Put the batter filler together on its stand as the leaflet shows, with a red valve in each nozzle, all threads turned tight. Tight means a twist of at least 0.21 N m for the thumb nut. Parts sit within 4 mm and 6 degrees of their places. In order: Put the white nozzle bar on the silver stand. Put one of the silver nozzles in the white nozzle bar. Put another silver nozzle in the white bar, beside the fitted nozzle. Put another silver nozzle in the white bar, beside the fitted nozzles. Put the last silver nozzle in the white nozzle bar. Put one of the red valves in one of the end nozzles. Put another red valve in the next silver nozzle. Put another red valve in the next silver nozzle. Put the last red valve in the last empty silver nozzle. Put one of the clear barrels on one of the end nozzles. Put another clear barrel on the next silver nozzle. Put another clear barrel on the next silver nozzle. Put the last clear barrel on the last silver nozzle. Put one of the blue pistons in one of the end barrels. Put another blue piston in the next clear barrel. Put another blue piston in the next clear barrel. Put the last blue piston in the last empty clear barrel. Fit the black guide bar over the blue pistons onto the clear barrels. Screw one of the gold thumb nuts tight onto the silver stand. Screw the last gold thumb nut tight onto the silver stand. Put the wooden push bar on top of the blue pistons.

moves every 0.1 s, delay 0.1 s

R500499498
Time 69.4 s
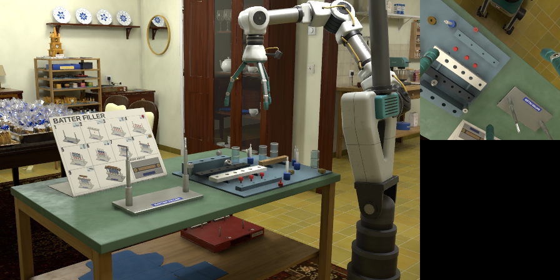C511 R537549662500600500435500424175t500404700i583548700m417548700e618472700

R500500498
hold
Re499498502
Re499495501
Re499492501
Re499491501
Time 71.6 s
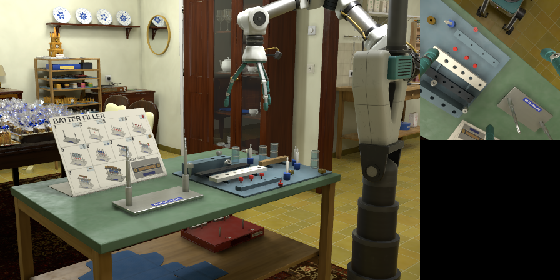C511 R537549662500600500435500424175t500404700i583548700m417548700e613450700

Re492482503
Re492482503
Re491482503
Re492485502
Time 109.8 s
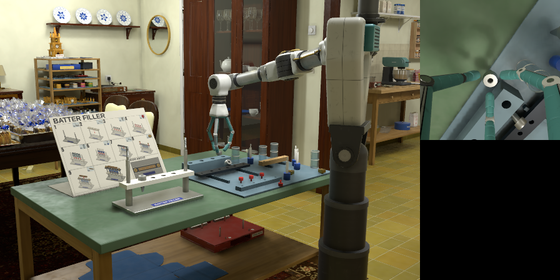C511 R509611761500600499571499429037t500475700i521513699m478512699e574517703

hold
Rt500503500i498498500m502499500
Rt500505500i496497500m504498500
Rt500505500m504498500
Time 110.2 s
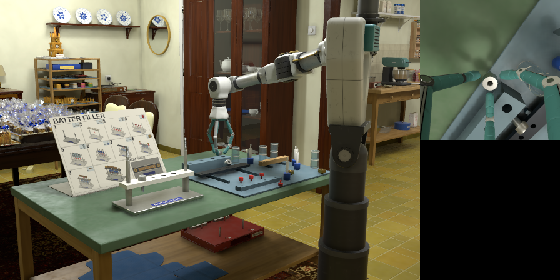C511 R509613761500600499571499429036t500476699i521512699m478512699e574518702

Rt500505500i496498500m504498500
Rt500505500i496498500m504498500
Rt500505500i496498500m504498500
Rt500501500i499500500m501499500
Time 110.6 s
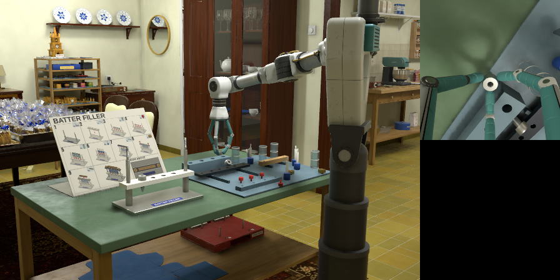C511 R509613761500600499571499429025t500482700i517510700m483510700e574518702

Rt500504499i494496498m506496498
Rt500508497i489493496m511493496
Rt500511495i485491494m514491494
Rt500511496m514492495
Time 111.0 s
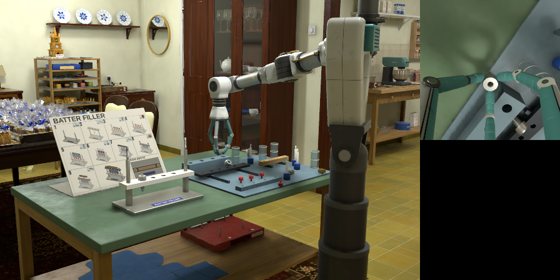C511 R509613761500600499571499429022t500483700i516509700m484509700e574518702

R501495497
R501491497m513492495
R501483497
R502477497
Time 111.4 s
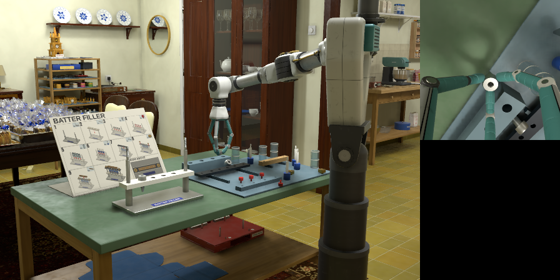C511 R509613761500600499571499429021t500484699i515509699m485509699e574518702

R502479497
hold
hold
R501496498
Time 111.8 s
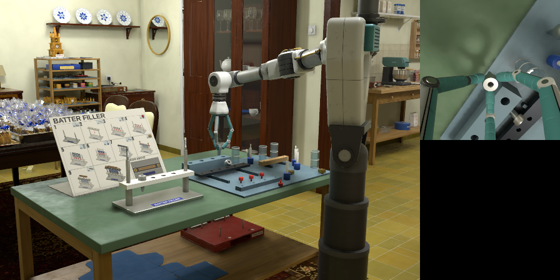C511 R509607761500600499571499429021t500484699i515509699m485509699e577515704

hold
hold
R499481493
R496467486
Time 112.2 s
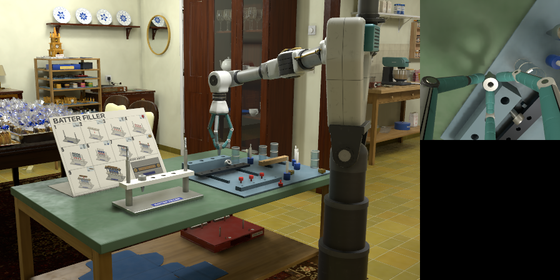C511 R509607761500600499571499429021t500484699i515509699m485509699e577515704

R490462471500499500500
R483468455500498499500
R477478441500497499500
R473485433499497499500
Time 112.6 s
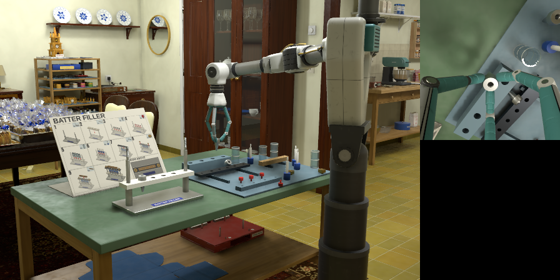C511 R505597752500600499572499430021t500484699i515509699m485509699e581510707

R471489428e493494499
R471490426499498499500e489497496
R470490426499497500500e484497495
R470491426499497499500
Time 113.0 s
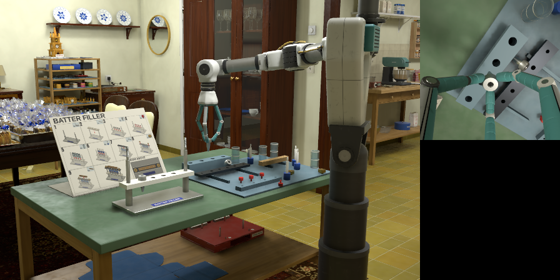C511 R496594730501600499573499432021t500484699i515509699m485509699e581508707

R470491427
R470491426499498499500
R470490427499497500500
R471490427499497500500
